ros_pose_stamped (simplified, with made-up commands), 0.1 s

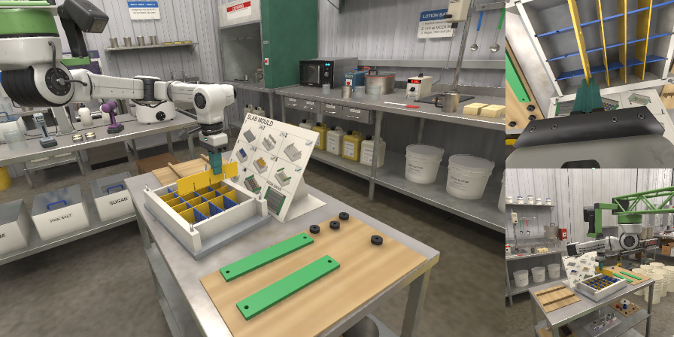R 714 -97 166, -2 0 -100, -10 100 0, 2. Base. Camera 385 -888 526, 46 79 -39, 85 -53 -7
pose: {position: {x: 0.7143, y: -0.0971, z: 0.1661}, orientation: {x: 0.048, y: -0.999, z: -0.001, w: 0.010}}
gripper: {position: 0.0018}
base: {forward: 0.0000, left: 0.0000, turn_left: 0.000}

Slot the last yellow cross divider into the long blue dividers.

pose: {position: {x: 0.7049, y: -0.1366, z: 0.1662}, orientation: {x: 0.054, y: -0.998, z: 0.002, w: 0.013}}
gripper: {position: 0.0000}
base: {forward: 0.0000, left: -0.0001, turn_left: 0.000}
